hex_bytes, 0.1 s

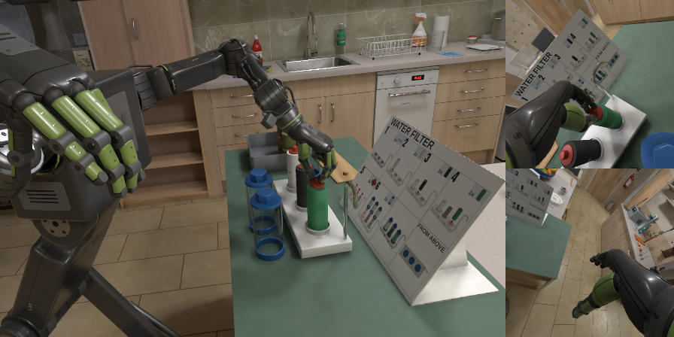R -178 133 308, 0 100 0, 98 0 -19, 96, tips 15 -12 123, 21 106 124, 4 106 125, -13 107 122, -28 104 102. L 121 411 807, 1 100 -1, -96 1 29, 7, tips 15 -36 124, 24 -58 125, 6 -58 125, -10 -43 56, -22 -41 51. Base. Camera 595, -4 42 91, 100 9 0

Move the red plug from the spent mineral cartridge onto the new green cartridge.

8008008008008008000008008008008008008008008008008008008008008008008017FE81C800800800FFF800800800800800800800800800800800800800800800800800800
